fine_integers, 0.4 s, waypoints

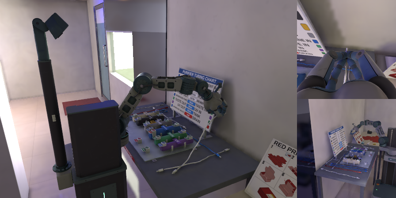R -191 -711 257, 8 -70 -71, -76 42 -50, 5, tips 0 -9 158, 11 0 159, 0 16 156, -15 0 157. Base. Camera -1074 139 728, 87 -39 -32, -41 -91 -2
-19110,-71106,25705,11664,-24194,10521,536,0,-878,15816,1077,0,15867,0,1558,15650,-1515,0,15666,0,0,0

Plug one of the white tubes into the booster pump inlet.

-21361,-70838,37294,7866,-24379,10199,0,0,-148,15459,1,0,15329,0,945,15363,-806,0,15371,-23,0,1
